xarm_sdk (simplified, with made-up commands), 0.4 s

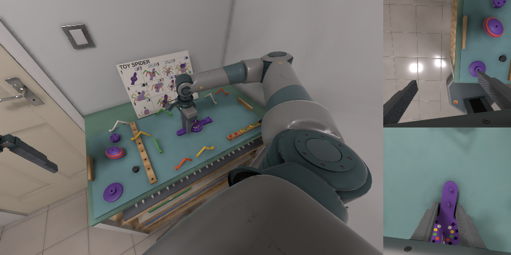R 497 -325 833, 0 0 -100, 99 -15 1, 37. L 476 214 1033, 0 0 -100, 0 -100 0, 128. Base. Head -39 49. Camera 116 -50 1383, 51 -41 -76, -63 -78 0
right.set_servo_cartesian([496.9, -325.1, 833.3, 179.7, 0.1, 81.4])
right.set_gripper_position(249)
left.set_servo_cartesian([476.3, 214.1, 1033.1, 180.0, 0.1, 0.1])
left.set_gripper_position(850)
base.move(0.0, 0.0, 0.0)
head.move(-39.1, 49.0)

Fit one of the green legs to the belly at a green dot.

right.set_servo_cartesian([494.0, -293.2, 895.2, 179.9, 0.3, 98.0])
left.set_servo_cartesian([476.1, 214.3, 1033.3, 180.0, 0.1, 0.1])
head.move(-38.9, 49.0)
